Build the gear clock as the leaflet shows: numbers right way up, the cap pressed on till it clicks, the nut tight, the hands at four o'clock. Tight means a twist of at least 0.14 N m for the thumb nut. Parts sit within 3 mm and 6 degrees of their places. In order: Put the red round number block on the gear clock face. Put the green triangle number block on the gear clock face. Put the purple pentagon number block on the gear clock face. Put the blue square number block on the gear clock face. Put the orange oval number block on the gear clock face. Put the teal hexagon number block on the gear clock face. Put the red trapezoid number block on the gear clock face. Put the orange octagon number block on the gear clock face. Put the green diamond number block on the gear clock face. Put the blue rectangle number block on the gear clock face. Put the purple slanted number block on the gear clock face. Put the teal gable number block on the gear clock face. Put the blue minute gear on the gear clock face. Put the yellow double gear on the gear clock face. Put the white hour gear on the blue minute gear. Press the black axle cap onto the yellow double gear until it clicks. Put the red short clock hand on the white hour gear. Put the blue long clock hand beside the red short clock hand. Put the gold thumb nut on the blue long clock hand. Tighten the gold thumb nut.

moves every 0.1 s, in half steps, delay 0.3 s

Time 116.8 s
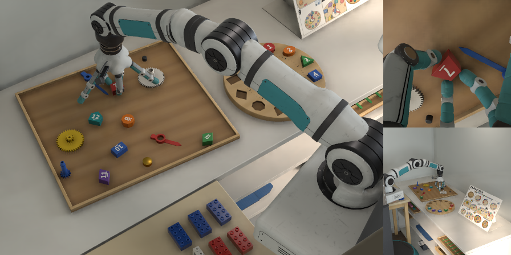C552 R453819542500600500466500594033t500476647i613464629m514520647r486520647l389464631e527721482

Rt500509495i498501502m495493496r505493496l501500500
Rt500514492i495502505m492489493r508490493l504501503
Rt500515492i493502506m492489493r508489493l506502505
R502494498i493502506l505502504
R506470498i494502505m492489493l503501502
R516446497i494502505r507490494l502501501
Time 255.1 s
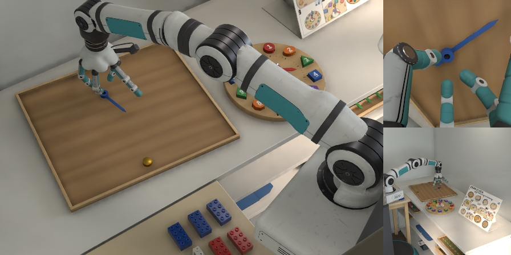C552 R444810537500600500429500429036t500474646i613463629m515521646r484521647l387464629e525722478

R502526500500498500500t500504499i499500501m498497499r503497499l501500502
R502530500t500501500i499500500m499500500r501499500l500499500
R502530500500498502500r501499500
R504526500t500504499i499500500m498497499r502497499l502501502
R504518500500498500500t500501500i503499497m500500501r501499500l500501500
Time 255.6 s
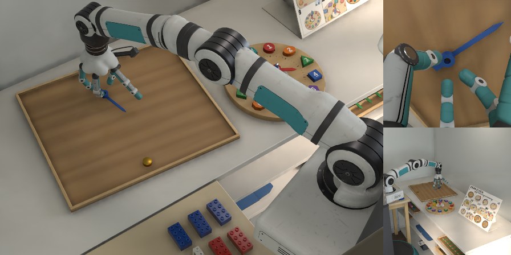C552 R444817537500600500430500428032t500477646i611464631m514520646r486519646l387463629e524726479

R502510498t500501500i504499496m500499500r501499500
R502504498t500498501m500500501r499501501l499499499
Rt500499501i502499498l499499499
Ri502499498
hold
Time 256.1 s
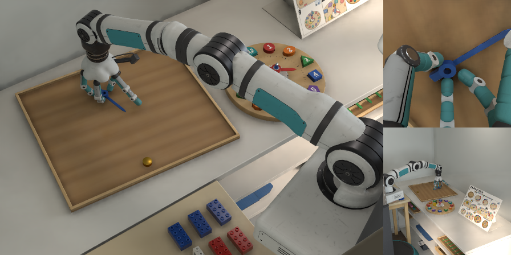C552 R444821537500600500431500427030t500477647i608465633m513519647r487518647l387463629e523729479

Rt500502500i505499496m499498500r501499500
Rt500505500m497495500r503496500
Rt500506500
Rt500506500m497495500r503495500
Rt500501500m496495500r501499500
R504500500t500504498m497497498r502497498l501500501
Rt500508495i497501503m495494495r504494495l505502504
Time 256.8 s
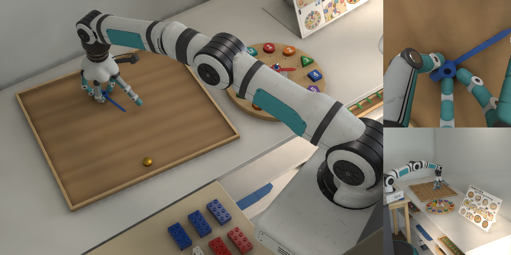C552 R444821537500600500431500427022t500482647i612464630m512516647r489516647l387463629e523729479

Rt500512493i494502505m494491493r507491494l506502505
R504494500i494502505l506502505
R506468500i494502505l506502505
R514438501500504500500i494502505m494492495l506502505
R540422504500522500500i494502505l506502504
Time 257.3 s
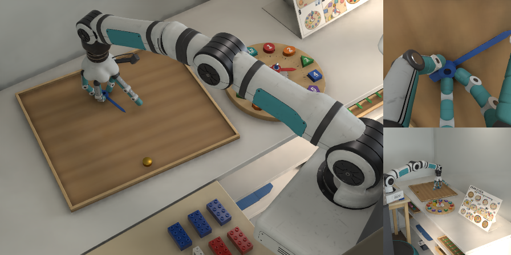C552 R444821537500600500431500427019t500483646i609465633m511515646r489514646l392465633e524729479

R570426506500544500500i494502504l506502504
R598448510500562500500l506502504
R613474513500576500500l507502504
R619486515500586500500i496501502l507502504
R619486513500592500500i495502503l506502503
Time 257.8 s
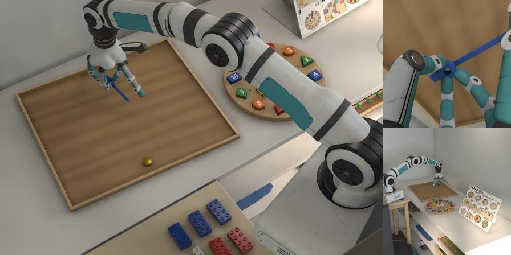C552 R455805538500600500416500445019t500483646i600468640m511515646r489514646l401468640e532704478

R615486513498594500500i494502503l505502502
R611488513498594498500
R609490512500594498500i496501502l502501501
R608488510500594498500
R606488510498596500500
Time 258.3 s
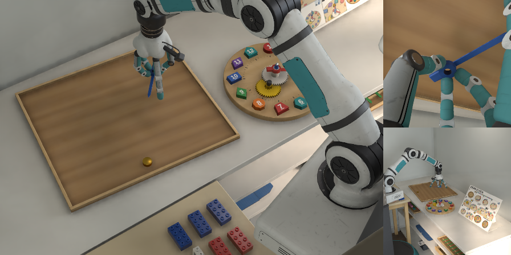C552 R487801542499600500404499527019t500483646i593470643m511515646r489514646l410471644e549685478

R605488512500596500500
R607488512500594498500
R608488510500594498500
R610488510500596500500
R613488513500596500500
